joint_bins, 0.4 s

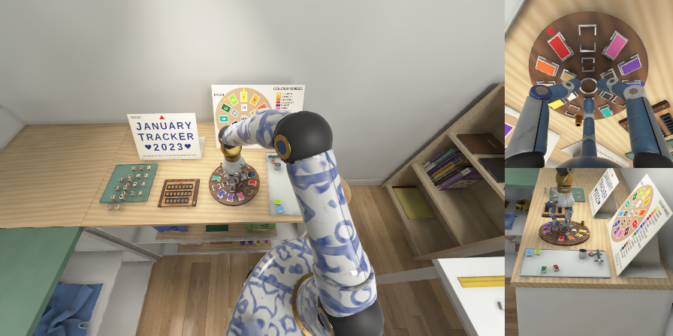R joints -43 44 13 92 -13 45 -72, 369 410 55, 0 0 -100, -70 72 0, 30, tips 0 -23 147, 19 11 146, -20 12 147. Torso joints 531. Base. Camera 6 179 744, 52 22 -82, 39 -92 0

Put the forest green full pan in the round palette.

144 99 96 183 158 99 185 54 128 128 128 128 128 128 128 128 128 128 128 128 128
